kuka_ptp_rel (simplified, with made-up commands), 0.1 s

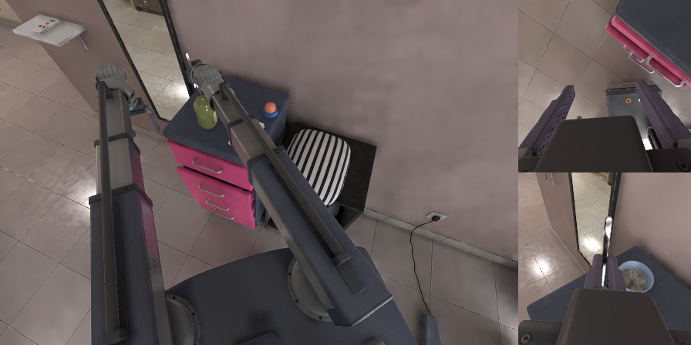R joints -11 99 99 -2 -26 2, 850 -21 249, 89 16 -44, 17 -98 0, 6. L joints 3 128 156 0 -90 -3, 733 210 115, 0 0 -100, 0 -100 0, 80. Torso joints 812. Camera 26 -20 800, 50 -16 -85, -30 -95 0

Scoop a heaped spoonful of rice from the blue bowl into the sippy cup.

R: PTP_REL {A1 0.00, A2 -3.7, A3 -3.7, A4 -0.33, A5 2.63, A6 0.32}
R: GRIP(0.1)
